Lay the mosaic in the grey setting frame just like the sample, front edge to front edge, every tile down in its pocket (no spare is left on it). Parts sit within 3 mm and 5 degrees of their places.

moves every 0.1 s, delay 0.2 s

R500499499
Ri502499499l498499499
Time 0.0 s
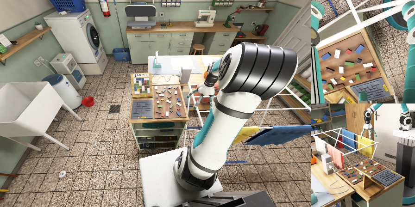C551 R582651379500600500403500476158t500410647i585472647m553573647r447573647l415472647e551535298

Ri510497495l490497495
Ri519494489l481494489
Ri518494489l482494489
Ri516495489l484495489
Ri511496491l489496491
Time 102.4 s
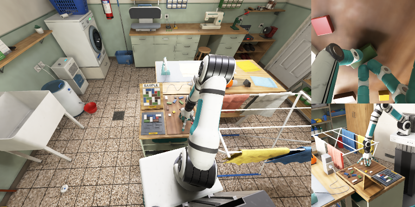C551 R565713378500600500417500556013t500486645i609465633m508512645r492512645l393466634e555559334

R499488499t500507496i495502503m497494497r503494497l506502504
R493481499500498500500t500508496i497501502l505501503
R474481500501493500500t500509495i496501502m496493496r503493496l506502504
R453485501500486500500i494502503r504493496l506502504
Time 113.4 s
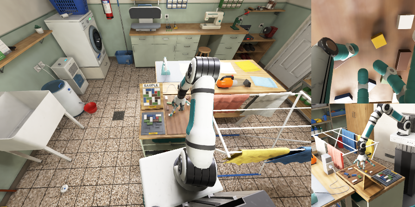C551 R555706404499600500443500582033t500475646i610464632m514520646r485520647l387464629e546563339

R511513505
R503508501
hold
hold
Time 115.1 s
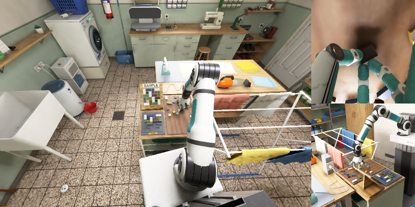C551 R564713409500600500439500579013t500486645i608465634m509513645r492512646l390464632e553572344

R499488499500501500500t500506497i497501502m497496497r503495497
R495481496500502500500t500507496i497501502m497495497r503494496l504501503
R479481484500505500500t500508496i494502504r504494496l506502504
R462485472500510500500t500509495i494502504m497494497r504493496l506502504
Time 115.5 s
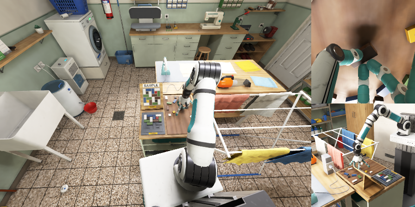C551 R564710409500600500440500580012t500486645i605466636m507512645r493512646l395466636e552571343

R451491465500514500500i494502504m497494496r504492495l505501503
R447496461500518500500t500510494i493502504m496493496r505492495l505502503
R446499460500520500500t500511493i493502504m496492495r505491494l506502503
R446499461500521501500i493502504l506502503
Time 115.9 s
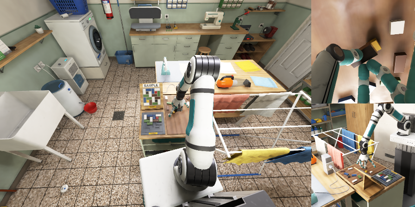C551 R547705397500600500454500589011t500486645i599468640m507512645r493511645l402468640e545561337

R447499461499520501500i495502503l506502503
R449500462499518501500
R456502467500514501500
R465504474500510501500
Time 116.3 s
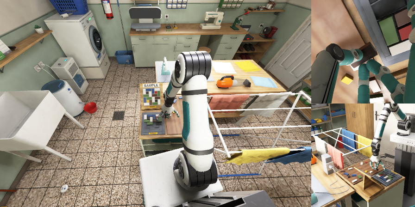C551 R523705380500600500483500599011t500486645i591470644m507512645r494511645l409470644e532554330

R477507483499506501500
R489509491
R497506497
R500501499500500500500
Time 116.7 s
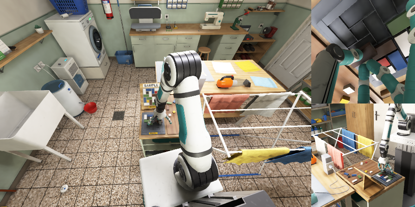C551 R510707371500600500496500600011t500486645i590471645m507512645r494511645l410471645e523553327

hold
hold
hold
hold
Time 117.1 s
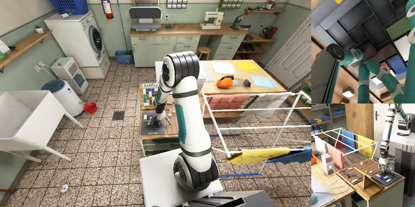C551 R509708370500600500496500600011t500486645i590471645m507512645r494511645l410471645e522554328

R502499500
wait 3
R501503499
R501506499
R501508499
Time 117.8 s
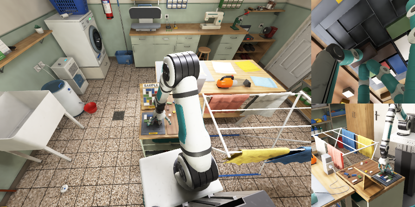C551 R509708371500600500496500600011t500486645i590471645m507512645r494511645l410471645e522554328

R501508500
R501505499
hold
hold
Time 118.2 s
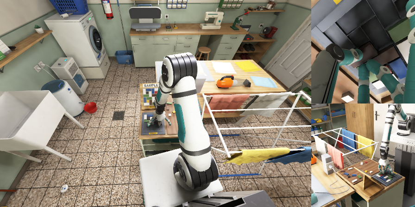C551 R509712370500600500496500600011t500486645i590471645m507512645r494511645l410471645e522556330

hold
R501500500t500510494i501499499m497494496r503493496l499499499
Rt500502498i510497494m501500499r499499499l489496494
Rt500493500i513496492m506507501r493507501l482494489
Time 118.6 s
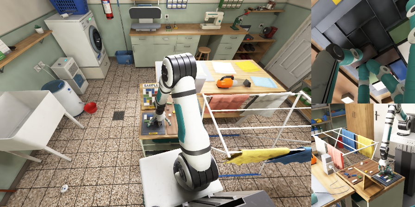C551 R509712370500600500496500600011t500485645i590471645m507511644r494511645l410471645e522556330

R502497500t500490501i517495489m507509502r492509502l484495489
R503490501500499500500t500490502i515495489m506508503r491510503l488496490
R505484505500498500500t500495501r495506502l492498493
R514484519500493501500r498502501
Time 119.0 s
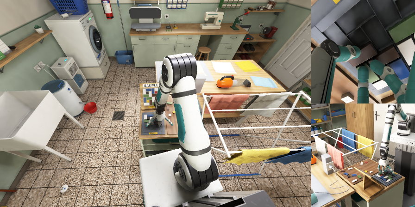C551 R510711371500600500496500600027t500477646i606466635m512517645r488517646l394465635e522556330

R524486535500488501500
R531492545500482500500r501500500
R534496550500477500500
R535498551500474500500
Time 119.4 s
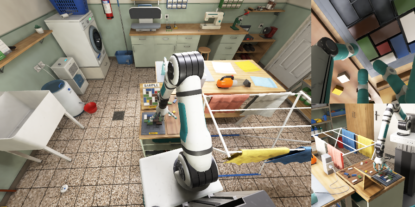C551 R517705382499600500483500598034t500475646i612464630m514520647r485521647l387464629e527555330

R535499551501473499500
R534499551501472499500
R534499551501472500500
R533500550501475500500
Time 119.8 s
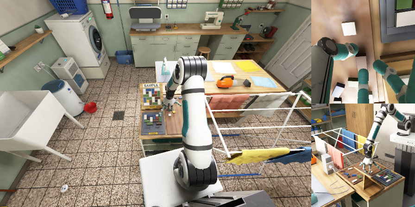C551 R531705404500600499446500584034t500475646i612464630m514520647r485521647l387464629e535562338

R532502547501479500500
R527506540501484500500
R521509530501489499500
R512511517501494499500
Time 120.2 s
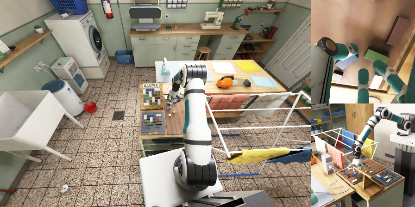C551 R545706425499600499420500560034t500475646i612464630m514520647r485521647l387464629e542575347

R505512507501497500500
hold
R500501500
hold
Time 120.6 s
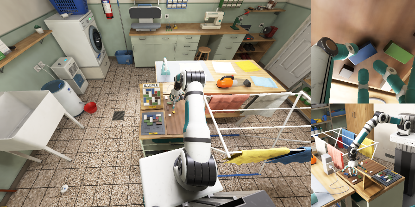C551 R550711432500600500415500553034t500475646i612464630m514520647r485521647l387464629e545585351

R500500499
hold
hold
R500499498
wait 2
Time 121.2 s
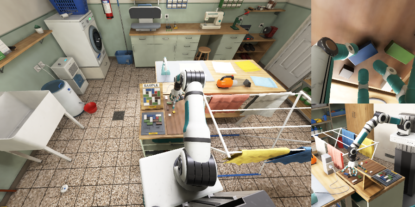C551 R550711432500600500415500553034t500475646i612464630m514520647r485521647l387464629e545586352

hold
R500503499500501500500t500503500m498497500r502496500
R500506499500502500500t500507500m496494500r504493500
R500505499t500510500m494491500r506491500
Rt500506500m496495499r504495499
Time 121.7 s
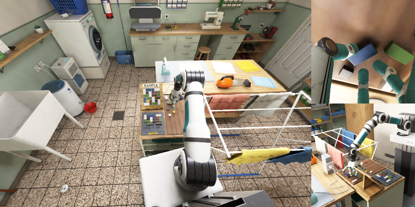C551 R550712432500600500416500554033t500475646i612464630m514520647r486520647l387464629e545586352

Rm496495499r504495499
R500499499t500505497m497496497r503495497l501500501
Rt500506496i498501502l504501503
Rt500506497i497501503m497495497r503495497l505501504
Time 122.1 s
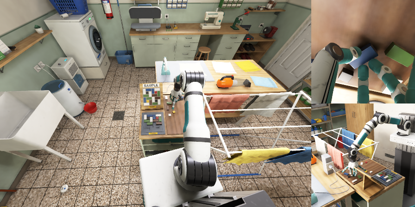C551 R549713432500600500416500555018t500482647i612464630m509514647r490514647l387464629e545587352

Rt500504499i496501504r503496498l505501504
Rt500505498i496501504m497495498r503495497l503501503
R500498499t500506497i496501503m497494497r503494497l504501503
R500496499t500507496i496501503m496494496r504494496l505502504
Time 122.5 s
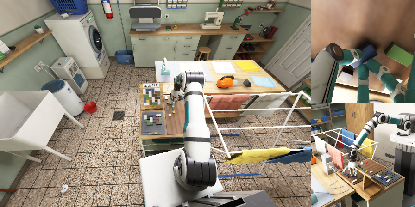C551 R549713432500600500416500555012t500486645i610464632m508512646r492512646l392465633e545587352

R500488498t500508496i498501502m496493496r504493496l506502505
R497480493500499500500t500509495l506502504
R485480477500496500500i501500500m496492495r505492495l506502504
R472485460500494500500t500511494i499500500m495492495r505492495l506502504
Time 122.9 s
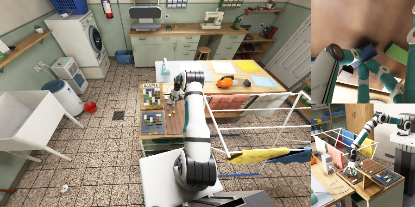C551 R549711432500600500416500555011t500485646i602467638m507511646r493511646l397466637e545585351

R463491450500491500500i498500501m495491494r505491494l506502504
R459496447500489500500t500512493i495501503m494491494r506491494l506502503
R457499448499487500500i494502504
R455499449499486500500i494502504l503501502
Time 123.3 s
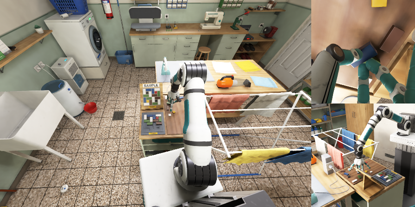C551 R539705418500600500412500547011t500485646i602467638m507511646r493511646l404469642e539571344

R453499451499485500500i495502503l503501501
R452499453500485500500
R451499455500486501500
R450499456499486501500i498501501
